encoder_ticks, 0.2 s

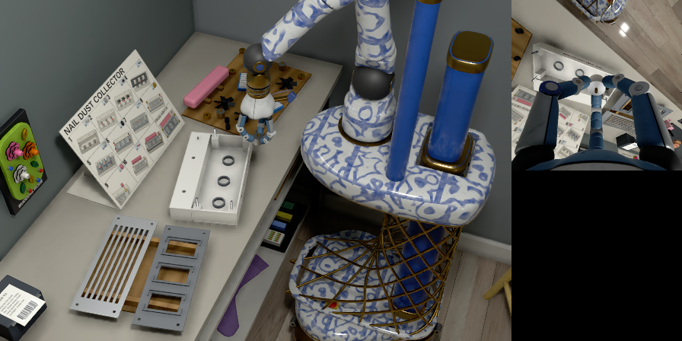R joints -88 7 -54 132 8 44 -68, 311 189 234, 1 0 -100, -12 99 0, 22, tips 0 -19 146, 16 9 146, -17 9 146. Torso joints 580. Base. Camera -214 1438 1462, 28 -65 -71, -92 -38 -1
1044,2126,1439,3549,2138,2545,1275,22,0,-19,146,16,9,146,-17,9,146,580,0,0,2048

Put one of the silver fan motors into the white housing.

1056,2142,1443,3539,2156,2546,1255,7,0,-6,139,1,-1,138,0,-1,137,580,0,0,2048
